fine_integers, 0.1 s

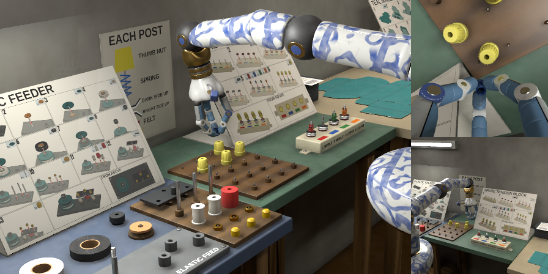R 665 -142 63, -17 -13 -98, 96 19 -20, 9, tips 0 -11 146, 12 7 147, -10 6 146. Base. Camera -34 1266 582, 44 -84 -32, -89 -45 -4
66536,-14213,6342,-19450,-23768,3250,866,0,-1147,14616,1206,714,14684,-1010,551,14605,0,0,0

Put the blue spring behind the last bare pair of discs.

66410,-12877,8309,-19434,-23754,3261,0,0,-702,14393,562,310,14365,-493,328,14336,22,-6,0
